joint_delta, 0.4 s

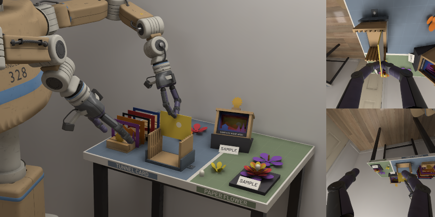R joints 117 45 -112 133 -46 -15 33, 404 -142 266, 45 44 -77, -77 64 -9, 102, tips 0 -60 146, 0 59 147. L joints 103 55 -114 102 -49 -1 28, 478 314 166, 36 -25 -90, 34 93 -12, 0, tips 0 7 145, 0 -6 146. Torso joints 609. Base. Camera 784 -1397 807, -19 92 -34, 98 21 3

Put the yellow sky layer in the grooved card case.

R500500500500500500500501t500500500i500500500 L482496498490515494492500t500491496i500515493 B500500500
